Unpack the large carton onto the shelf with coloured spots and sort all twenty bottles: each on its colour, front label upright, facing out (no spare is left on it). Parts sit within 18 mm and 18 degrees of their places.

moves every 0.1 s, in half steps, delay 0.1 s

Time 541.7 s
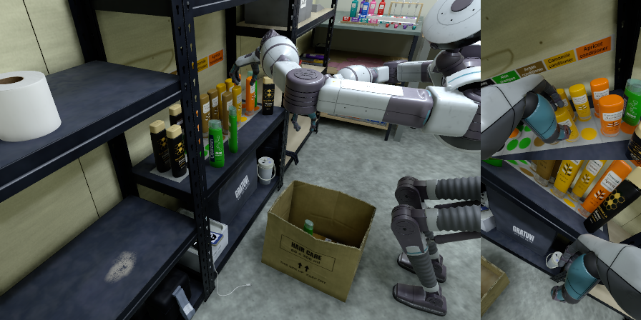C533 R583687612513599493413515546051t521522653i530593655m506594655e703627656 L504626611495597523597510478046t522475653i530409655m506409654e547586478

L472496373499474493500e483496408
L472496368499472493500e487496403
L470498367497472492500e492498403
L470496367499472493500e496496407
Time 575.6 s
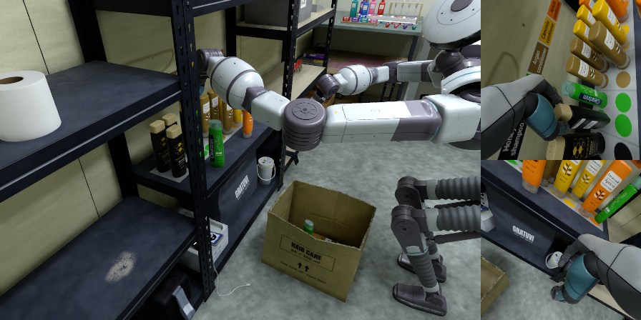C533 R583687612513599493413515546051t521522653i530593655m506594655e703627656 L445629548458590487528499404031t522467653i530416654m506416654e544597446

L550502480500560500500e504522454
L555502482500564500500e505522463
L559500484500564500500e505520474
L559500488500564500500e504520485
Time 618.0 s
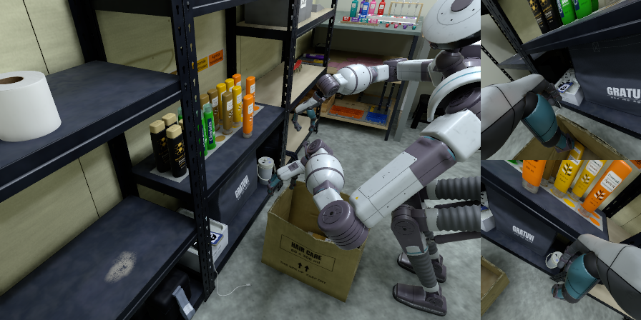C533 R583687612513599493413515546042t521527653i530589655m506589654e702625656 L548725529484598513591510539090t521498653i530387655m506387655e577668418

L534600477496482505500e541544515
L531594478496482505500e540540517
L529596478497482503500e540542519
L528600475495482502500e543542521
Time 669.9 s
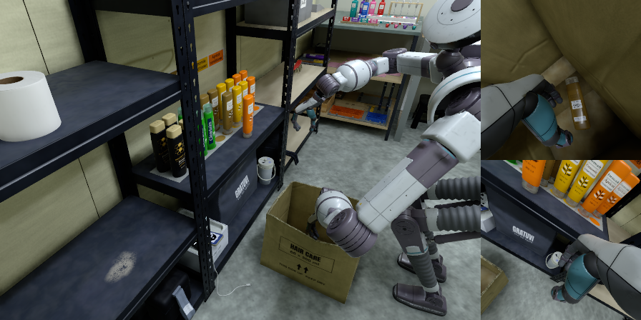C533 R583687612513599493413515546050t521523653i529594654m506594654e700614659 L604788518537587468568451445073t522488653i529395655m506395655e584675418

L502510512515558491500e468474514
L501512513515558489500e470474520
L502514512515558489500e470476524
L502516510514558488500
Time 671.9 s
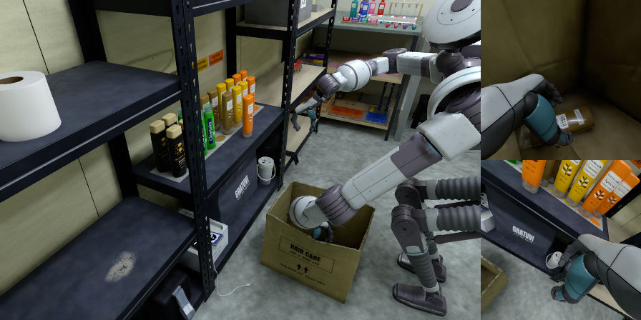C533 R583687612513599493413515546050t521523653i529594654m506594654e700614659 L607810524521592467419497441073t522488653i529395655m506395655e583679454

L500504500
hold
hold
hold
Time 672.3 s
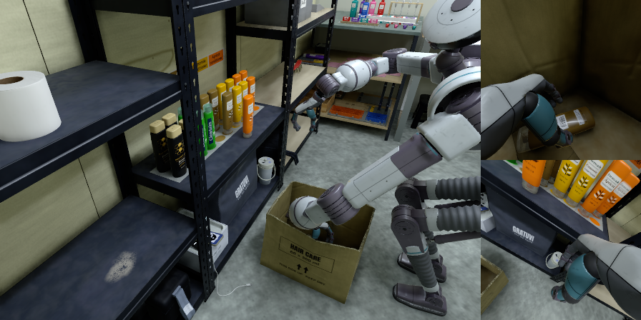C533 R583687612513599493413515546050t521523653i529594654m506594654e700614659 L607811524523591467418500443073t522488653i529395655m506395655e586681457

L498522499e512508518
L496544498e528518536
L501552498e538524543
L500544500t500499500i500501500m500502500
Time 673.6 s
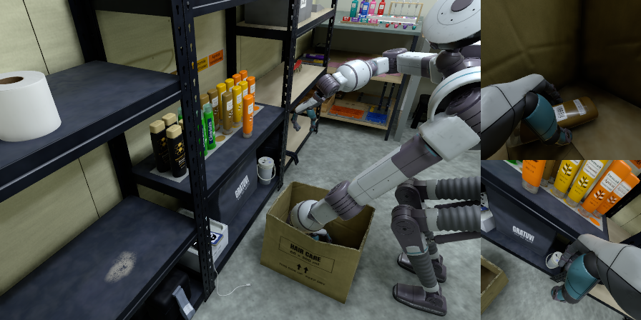C533 R583687612513599493413515546050t521523653i529594654m506594654e700614659 L607823524524591467418501443065t522484654i529399655m507398655e596687469

Lt500499500i500501500m499501500
Lt500486498i500508499m499502499
Lt502473494i500516497m500506498
Lt502466492i500522496m500510498
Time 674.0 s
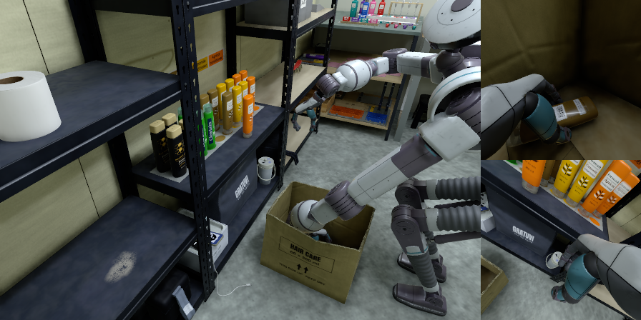C533 R583687612513599493413515546050t521523653i529594654m506594654e700614659 L607823524524591467418501443059t522480653i529402655m506401654e596687469

Lm500511498
Lt503466492i500526495m500515498
hold
hold
hold
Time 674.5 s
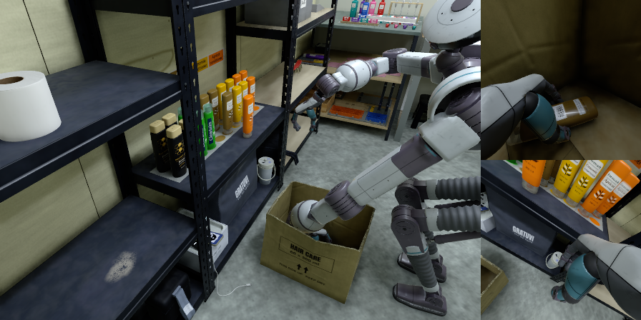C533 R583687612513599493413515546050t521523653i529594654m506594654e700614659 L607823524524591467418501443057t521479653i530402655m507402654e596687469

L497496497
L498488495
L499478497
L499468502t504465491m499513497
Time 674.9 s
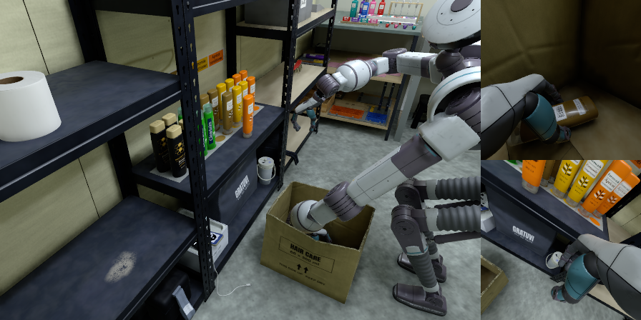C533 R583687612513599493413515546050t521523653i529594654m506594654e700614659 L606822523523591466418500443056t521479653i530403655m507402655e595687467

L498460504
L499456502e462476466
L497444501497498501500e454468465
L491430501495498502500e446458464
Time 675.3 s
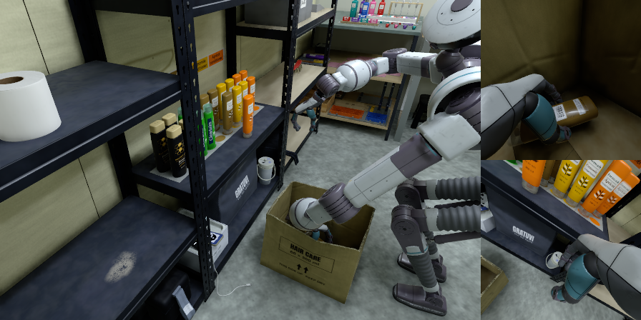C533 R583687612513599493413515546050t521523653i529594654m506594654e700614659 L606814524523591466418499443056t521479653i530403655m506403655e588683460

L488414503492496503500e441450464
L485402504488496503500e441444466
L481396505488494503500e441440470
L479396504487492501500e446440475
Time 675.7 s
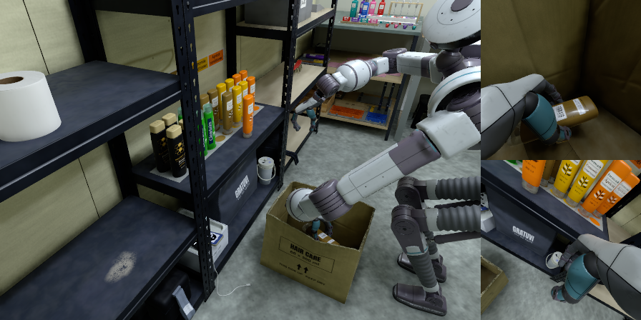C533 R583687612513599493413515546050t521523653i529594654m506594654e700614659 L604796524520590461420492441056t521479653i530403655m506403655e576673452

L473394506487490499500e449440478
L471388507487490499500e453438478
L463382506486486496500e456436475
L457378508488482493500e461438470
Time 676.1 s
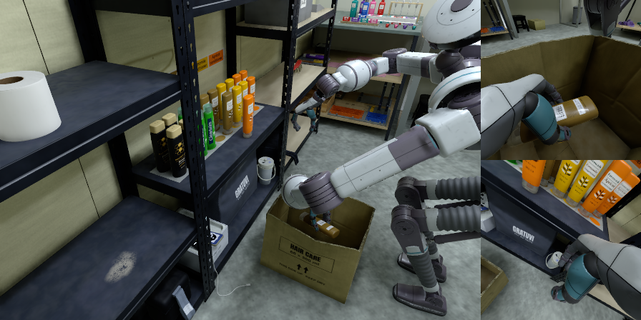C533 R583687612513599493413515546050t521523653i529594654m506594654e700614659 L598774525523586455424487437056t521479653i530403655m506403655e565660447

L449378508489478489500e465444465
L441380510493474486500e471448461
L436384512494472482500e478454460
L434388513498470480500e483460462
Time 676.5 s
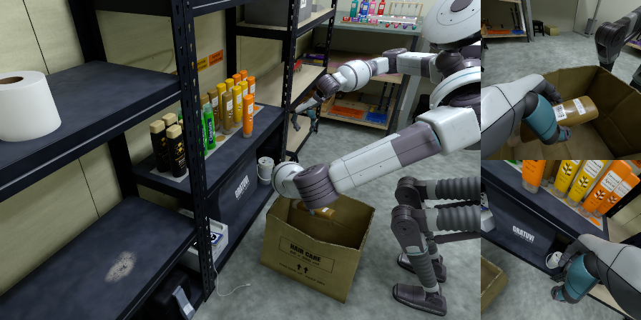C533 R583687612513599493413515546050t521523653i529594654m506594654e700614659 L588749526537581454434488425056t521479653i530403655m506403655e558647439

L431392514498468480500e487466464
L428394517498466480500e490468467
L429396519497466477500e491472475
R501498498 L429396524497466477500e491472481
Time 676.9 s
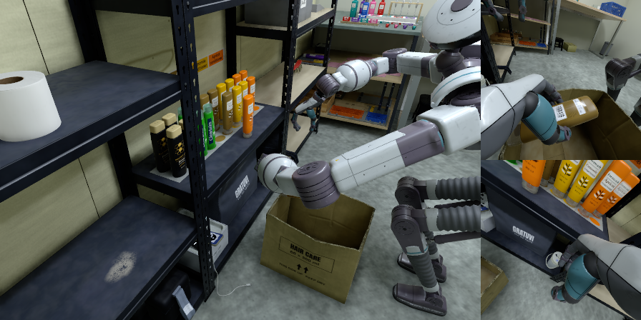C533 R583687612513599493413515546050t521523653i529594654m506594654e700614659 L575726530558573464452495412056t521479653i530403655m506403655e555640432

R496490485504494506500 L430398527496468479500e490472487
R487476468506488516500t501499500i500501500m500501500 L435402524496470479500e491474492
R480460446511482526500 L441410525495472481500e492478494
R476446429511476535500t500498500i500502500m500502500 L442416523495474481500e493482495
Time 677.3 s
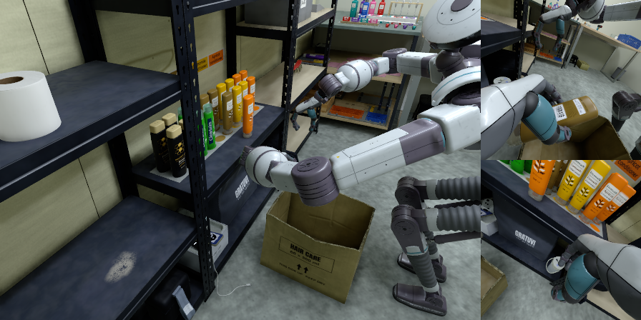C533 R581684608506600496409507542051t521522653i529594654m506594654e700614659 L561705536575562478473498404056t521479653i530403655m506403655e553634428

R470436413512472542500t500498500 L440412524496472479500e493480495
R467430405512470549500 L434402526497470477500
R466428401510470552500e493522495 L429396528499468476500e501498492
R468430402508470551500e492526492 L432400527501468477500i499524495m501513497e508520491
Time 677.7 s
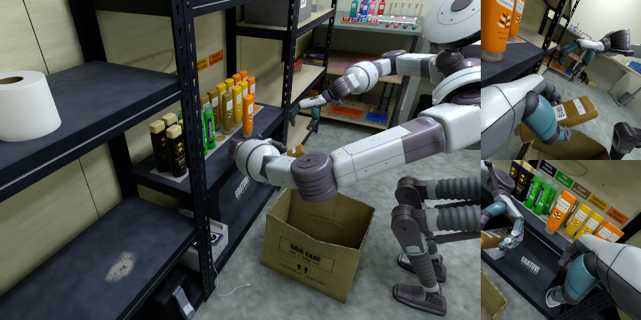C533 R573670590475597504406475522055t521520653i530595654m506596654e699616658 L548685542587549493493498400056t521479653i530403655m506403655e552630427

R469430404507470551500e489534491 L439416522502472479500e510526491
R469430404504470552500e486544487 L450430515503478482500e511524496
R469432404502472551500e481554483 L466454509503484488500e508518497
R470434407500476550500e475560476 L480470507501490492500
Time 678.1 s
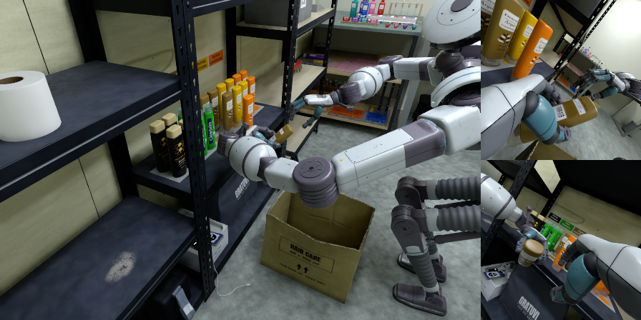C533 R565655570443582499418443502055t521520653i530596654m506596654e697622656 L536668547593537510511500401056t521479653i529403655m506403655e553634426

R474444419499480543500 L492486503
R477454436498484536500 L497496501501498498500
R484470456498490525500 L500500500
R491482475497494516500
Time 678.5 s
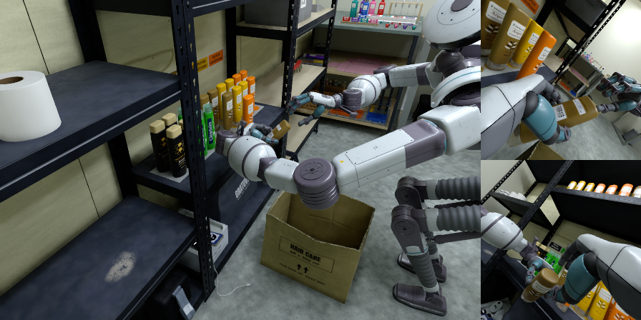C533 R559643554423563490437422492055t521520653i530596654m506596654e691633652 L535666548593534514515500401056t521479653i529403655m506403655e554634426

R497492488499496508500
hold
hold
hold
R492502499499502497500
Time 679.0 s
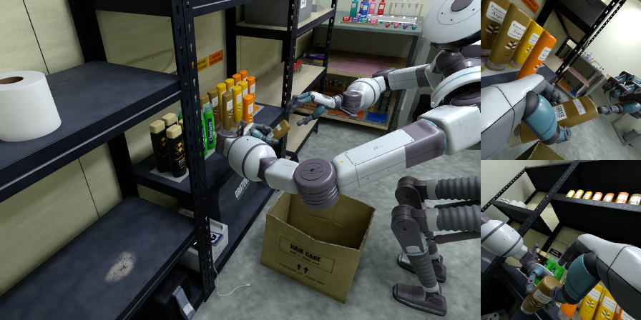C533 R558641551420559488441419491055t521520653i530596654m506596654e690637650 L535665548593534514515500401056t521479653i529403655m506403655e554634426

R483504499498502495500e476490501
R477514499500502496500e474498495
R472526499e480510491
R474532495
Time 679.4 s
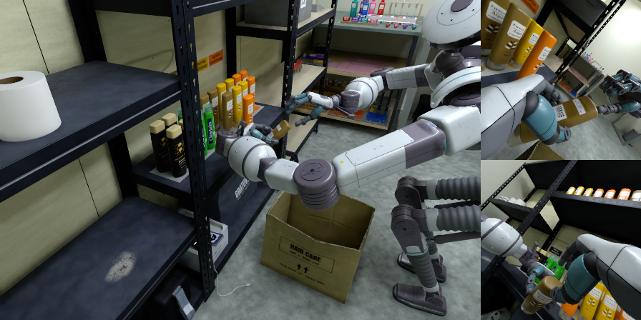C533 R555642551421561489440421493055t521520653i530596654m506596654e687637650 L535666548593534514515500401056t521479653i529403655m506403655e554635426

R474530495
R477526497
R479522498t500503500i500499500m500499500
R486518496t500505500i500496500m500495500
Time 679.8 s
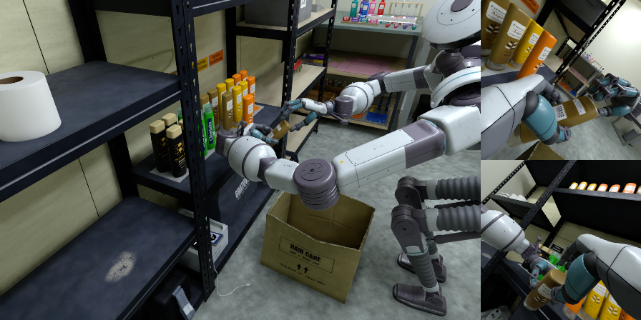C533 R550649551422561489439421493055t521520653i530596654m506596654e684641647 L535666548593534514515500401056t521479653i529403655m506403655e554635426

R490514498t501509499m500498500
R494506499t500501500i500500501
Rt499500500i500499500m500499500
Rt500508498i500494499m500496499
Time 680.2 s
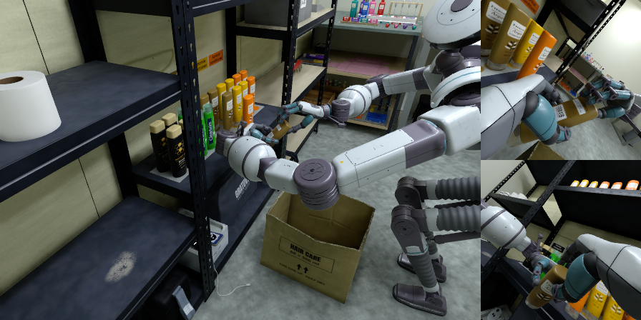C533 R548651550422561489439421493046t522526653i529593654m506593654e682643645 L535666548593534514515500401056t521479653i529403655m506403655e554635426

Rt501518497i500488498m500493499
Rt503529492i500482496m500490497
Rt503530491i500482496m500491498
Rt503530491i500479495m500490498
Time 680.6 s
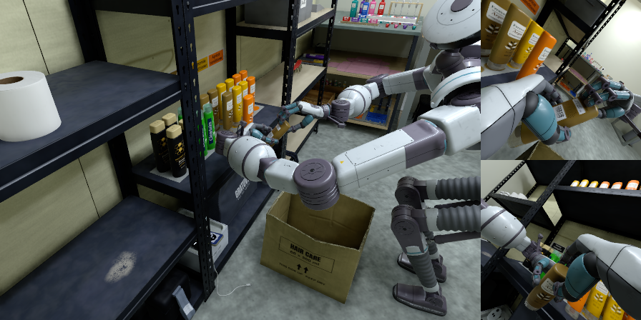C533 R548652550422561489439421493034t522532652i530587654m506587653e682643645 L535665548593534514515500401056t521480653i529403655m506403655e554635426

hold
Rt503531490i500479494
hold
Rt503532489i499480494
hold
L502500501t502482497i500512498m500507498
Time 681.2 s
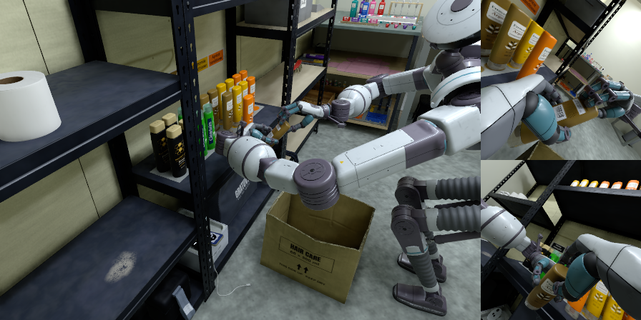C533 R548651550422561489439421493033t521532652i530586654m506585654e682643645 L535665548593534514515500401056t521480653i529403655m506403655e554635426

Lt499500500i500501500m500501500
Lt500501500i500499500m500499500
hold
Lt500499500i500499500m500499500
Lt501500500i500499500m500499500
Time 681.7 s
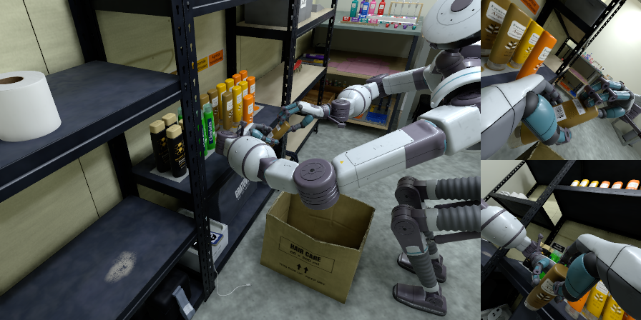C533 R547651550422562489439421492033t521532652i530586654m506585654e682643645 L535665548593534514515500401061t521482653i529401655m506401655e554635426

Lt500504500i500495500m500495500
Rt504531490i500480494 Lt500509500i500491500m500491500
Lt500508500i501493500m500493500
Lt500504500i501498500m500498500
Li501502500
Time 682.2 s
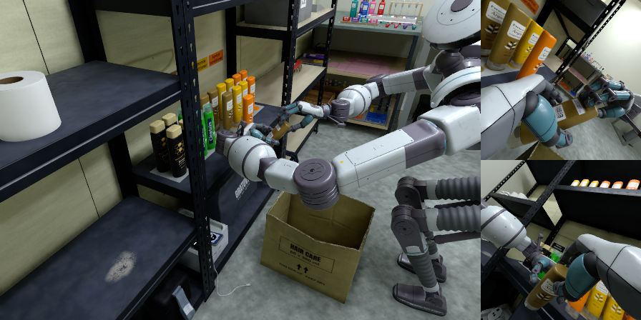C533 R547652550422562489439421492033t521532652i530586654m506585654e682643645 L535665548593534514515500401077t521490653i530393655m506393655e554635426

Rt504530490i499481494 Lt500499500i500502500m500502500
L490496498
L471490496e499508517
L453482493e499506528
L447480492
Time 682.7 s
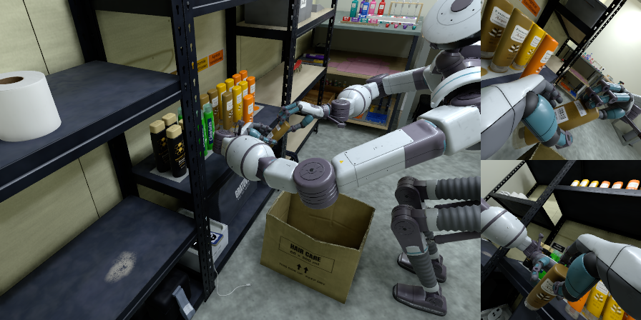C533 R547651550422562489439421492033t521532652i529586654m506585654e682643645 L531664547593534514515500401074t521489653i530395655m506395655e554635427

L452476484501502509500
L466476472500504520500
L478470456500506535500
L487466440502508551500
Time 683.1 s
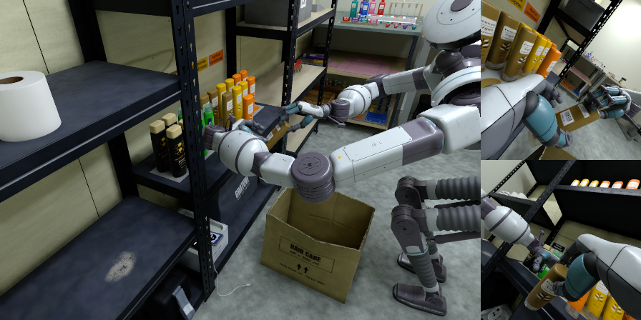C533 R547652550422562489439421492033t521532652i529586654m506585654e682643645 L522660543590542512513501401074t521489653i530395655m506395655e552632430

R496488498499502502500 L491460429504508561500e500442409
R488470497499504502500 L490460422505508565500e505440402
R477454499499510502500 L486462422506508563500e513444403
R464446502500516500500 L480462426505508559500
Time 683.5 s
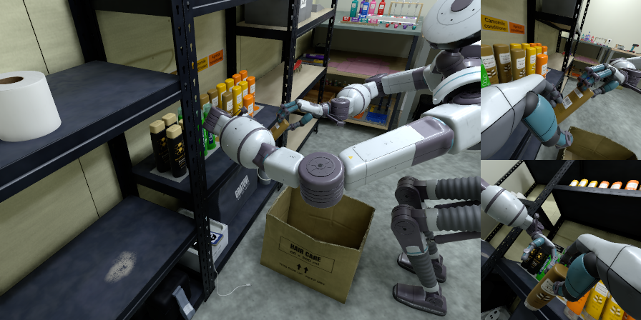C533 R546648550422561490439421494033t521532652i529586654m506585654e680643645 L518654528564576509505508400074t521489653i530395655m506395655e553621413

R442450512502524496500e423480482 L480464426505508559500
R414458524504532491500e400474470 L482464425509508560500
R392468534505536483500e385468459 L486466426510506559500
R383474539502536475500e379458452 L489470434508504551500
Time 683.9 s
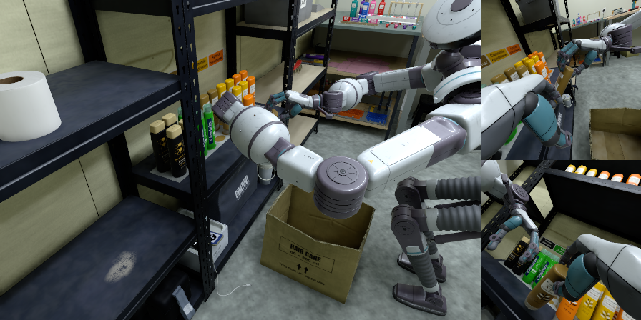C533 R532639554424565505435424505033t521532652i529586654m506585654e665638641 L513647513527596511495513401074t521489653i530395655m506395655e558613394

R381474540498532469500e382448451 L493478451505504539500
R384470537494528467500e389438448 L494486469505504524500
R388468533491524466500e397436445 L496494485503502512500
R393466530487520464500e405436442 L499496493
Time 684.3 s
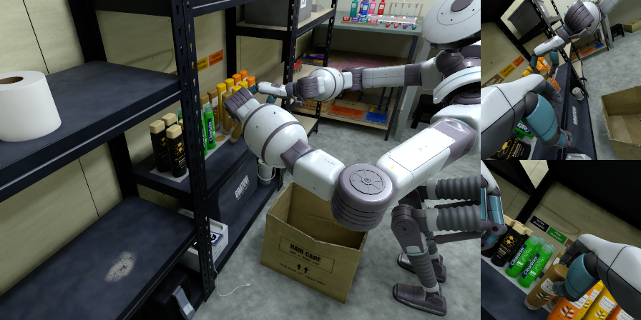C533 R508635562444581518422441522033t521532652i529586654m506585654e641628631 L510643504503599515489515402074t521489653i530395655m506395655e566608380

R400470531485518465500e414440441 L501500498
R404474535485516470500e424442439
R413482536486514472500e433450439
R423488537487512475500e441458440
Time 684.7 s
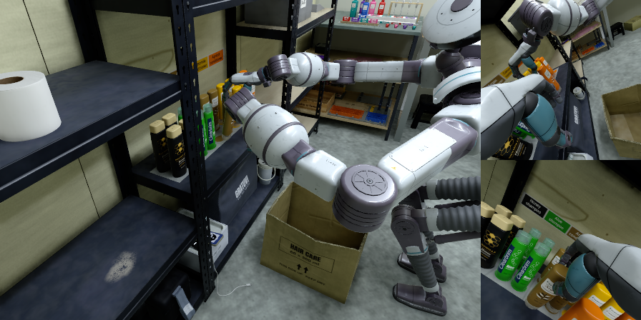C533 R489631569468594514414465537033t521532652i529586654m506585654e623616619 L510643503502599515489515402074t521489653i530395655m506395655e566608379

R437498536490510478500e451466446
R447506536492510483500e461470455
R461508531495508487500
R477506523499504493500
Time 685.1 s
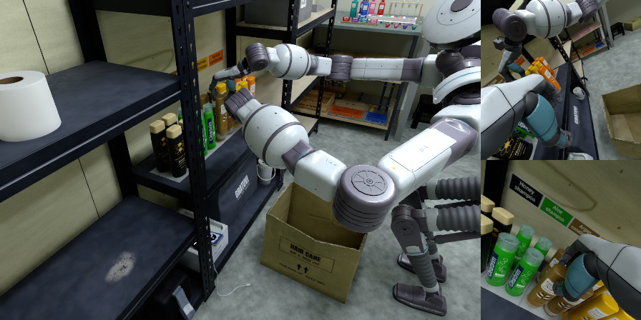C533 R477631575484598508413482545033t521532652i529586654m506585654e613608607 L510643503502599515489515402074t521489653i530395655m506395655e566608379

R490504513499502497500
R498502506
hold
hold
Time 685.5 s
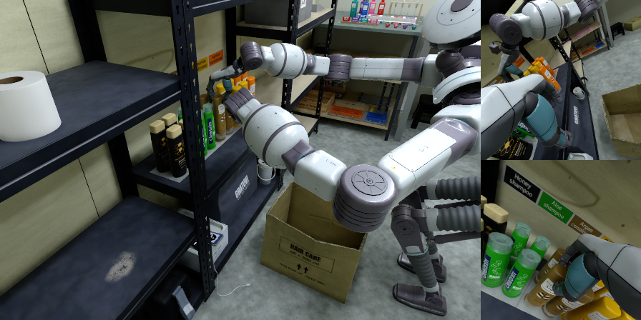C533 R475632578487599507413485546033t521532652i529586654m506585654e610606604 L510643503502599515489515402074t521489653i530395655m506395655e566608379

R500498500502500501500
hold
hold
R503502499503500503500
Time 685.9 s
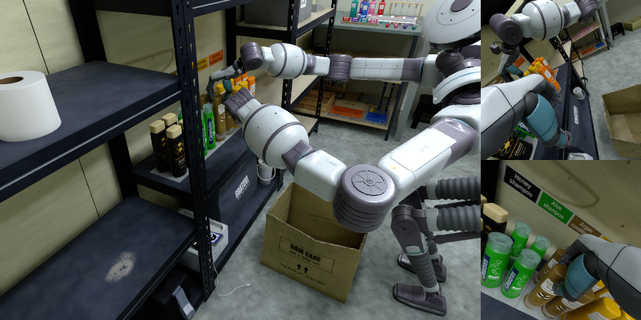C533 R475632578487599508413484546033t521532652i529586654m506585654e610606604 L510643503502599515489515402074t521489653i530395655m506395655e566608379

R503508499504500506500
R503514499505500504500
R501512498
R501508498
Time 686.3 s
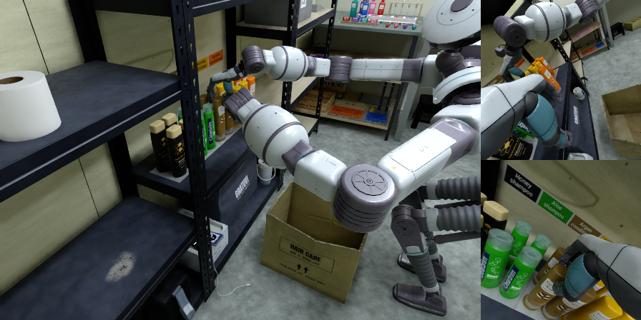C533 R475635578484598511413481546033t521532652i529586654m506585654e611608605 L510643503502599515489515402074t521489653i530395655m506395655e566608379

R500504500t502523494i500486497m500494498
Rt501508498i500495499m500498499
Rt500499500i500501500m500501500
hold
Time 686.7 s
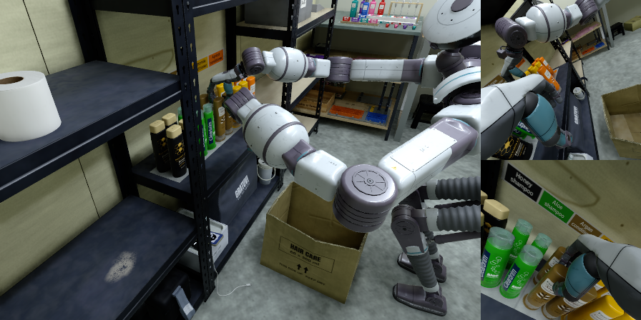C533 R475635578484598511413481546034t521531653i530587654m506586654e611609605 L510643503502599515489515402074t521489653i530395655m506395655e566608379

Ri500501500m500501500
Rt500499500m500501500
Rt500498500i500503500m500503500
Rt500496500i500504500m500504500
Ri500503500m500502500
Ri499500500
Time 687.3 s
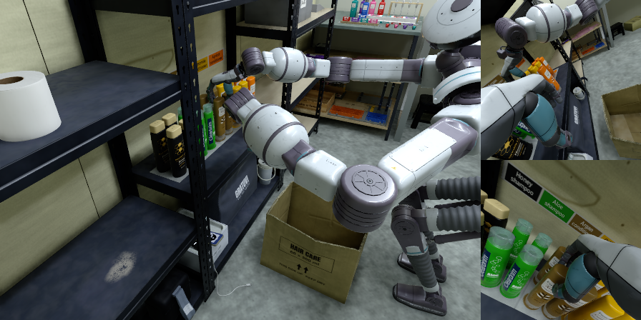C533 R475635578484598511413481546043t521527653i530591654m506590654e611609605 L510643503502599515489515402074t521489653i530395655m506395655e566608379

R500496500t500496500i500501500m500501500
R500480500t500496500i500502500m500503500
R500460500
R502448501
R508454501503500499500t500498501i501501501m500502501e498470504
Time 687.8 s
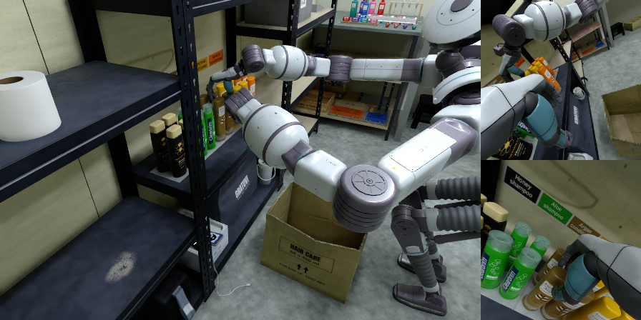C533 R475631578484598511413481546049t521523653i529593654m506593654e611607605 L510643503502599515489515402074t521489653i530395655m506395655e566608379

R529472504509502493500e505474513
R555484508520504489500t501498500i500502500m500502500e512480523
R585492515529504484500e520484535
R605486519535506480500i500501500e528472542
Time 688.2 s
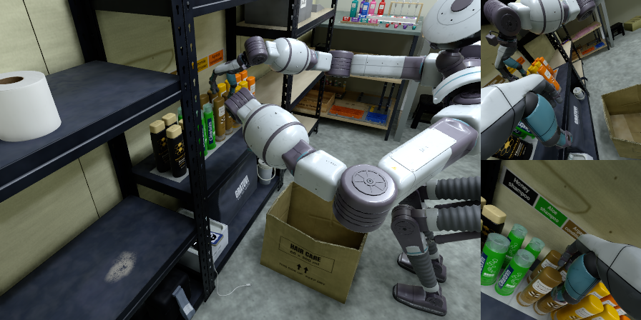C533 R481625579488598518413481546053t521521653i530594655m506595655e612602607 L510643503502599515489515402074t521489653i530395655m506395655e566608379

R607490520535506478500t500499500i500501500m500501500e525472539
R594496514530506480500e522478531
R565506511522504485500
R539502506513502490500
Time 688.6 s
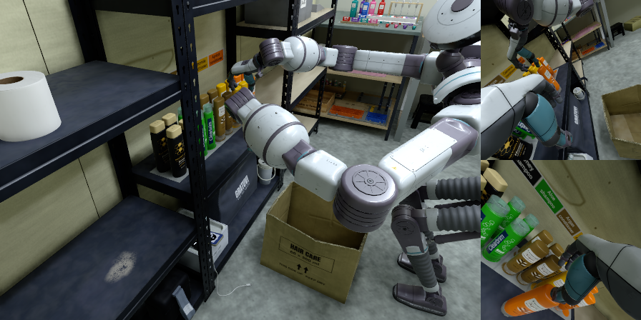C533 R502623583500592540412481544055t522520653i530596655m505596654e618598616 L510643503502599515489515402074t521489653i530395655m506395655e566608379

R519502502505502493500
hold
hold
hold
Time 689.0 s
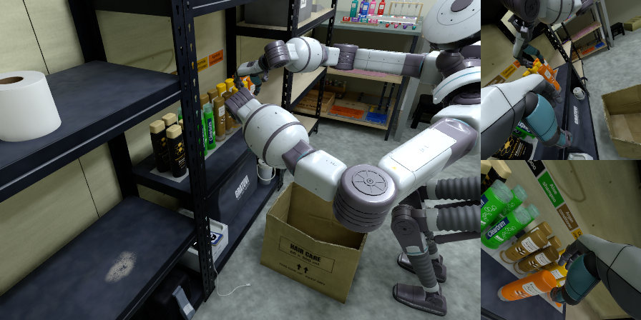C533 R508623584504589545412482544055t521520653i530596655m505596654e619597617 L510643503502599515489515402074t521489653i530395655m506395655e566608379

R500524500500502500500
R501546498500504500500
R501556498
R500546500t500502500i500498500m500499500e501520498
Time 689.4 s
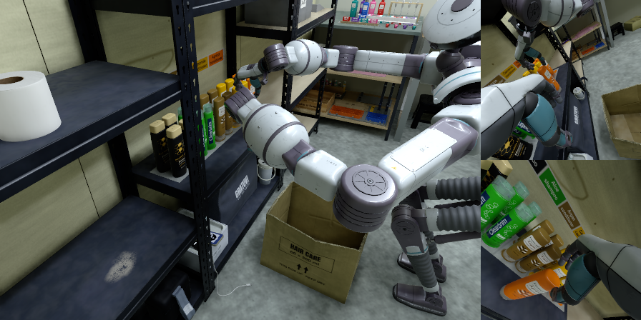C533 R508627584505589545413482545056t521520653i530596655m505596654e619600617 L510643503502599515489515402074t521489653i530395655m506395655e566608379

R502536501t500505500i500495500m500495500e504512502
R500526500t500507500m500498500
R500514500t500501500i500499500
Rt500502500i500498500m500498500
